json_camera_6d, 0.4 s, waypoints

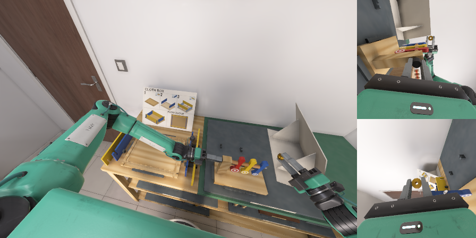R 444 165 504, -30 -66 69, 12 69 72, 26. L 197 199 586, 98 17 -14, -4 -48 -88, 22. Base. Camera 719, 0 -73 -68
{"right": {"position": [0.444, 0.165, 0.504], "rotation": [0.947, -0.296, 0.129, 0.117, 0.687, 0.717], "gripper": 0.026}, "left": {"position": [0.197, 0.199, 0.586], "rotation": [0.213, -0.860, 0.464, -0.040, -0.482, -0.875], "gripper": 0.022}, "base": [0.000, 0.000, 0.000]}

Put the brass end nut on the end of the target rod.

{"right": {"position": [0.464, 0.235, 0.547], "rotation": [0.886, -0.273, 0.375, -0.025, 0.779, 0.626], "gripper": 0.000}, "left": {"position": [0.198, 0.199, 0.586], "rotation": [0.211, -0.860, 0.464, -0.046, -0.483, -0.874], "gripper": 0.000}, "base": [0.000, 0.000, 0.000]}
